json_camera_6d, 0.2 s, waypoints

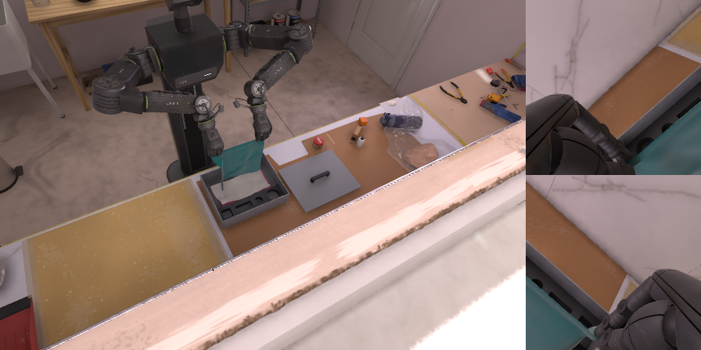R -173 -88 1224, -4 55 83, 49 74 -47, 0, tips 12 37 105, 19 41 105, 5 36 105, -11 38 102, -24 40 92. L -18 -148 1278, -10 58 81, -43 -76 49, 0, tips 14 -30 106, 19 -42 105, 2 -38 106, -11 -38 102, -24 -40 92. Base. Camera 1248, 7 -56 -83
{"right": {"position": [-0.173, -0.088, 1.224], "rotation": [0.872, -0.389, 0.297, 0.488, 0.738, -0.466], "gripper": 0.000, "thumb": [0.012, 0.037, 0.105], "index": [0.019, 0.041, 0.105], "middle": [0.005, 0.036, 0.105], "ring": [-0.011, 0.038, 0.102], "little": [-0.024, 0.040, 0.092]}, "left": {"position": [-0.018, -0.148, 1.278], "rotation": [-0.898, 0.297, -0.324, -0.427, -0.762, 0.486], "gripper": 0.000, "thumb": [0.014, -0.030, 0.106], "index": [0.019, -0.042, 0.105], "middle": [0.002, -0.038, 0.106], "ring": [-0.011, -0.038, 0.102], "little": [-0.024, -0.040, 0.092]}, "base": [0.000, 0.000, 0.000]}

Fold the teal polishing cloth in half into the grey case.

{"right": {"position": [-0.181, -0.103, 1.229], "rotation": [0.872, -0.393, 0.292, 0.488, 0.741, -0.462], "gripper": 0.000, "thumb": [0.014, 0.055, 0.098], "index": [0.016, 0.031, 0.101], "middle": [0.004, 0.033, 0.103], "ring": [-0.011, 0.039, 0.102], "little": [-0.024, 0.040, 0.092]}, "left": {"position": [-0.025, -0.163, 1.283], "rotation": [-0.900, 0.297, -0.320, -0.425, -0.767, 0.481], "gripper": 0.000, "thumb": [0.015, -0.051, 0.098], "index": [0.016, -0.030, 0.101], "middle": [0.004, -0.033, 0.102], "ring": [-0.011, -0.038, 0.102], "little": [-0.023, -0.041, 0.092]}, "base": [0.000, 0.001, 0.000]}
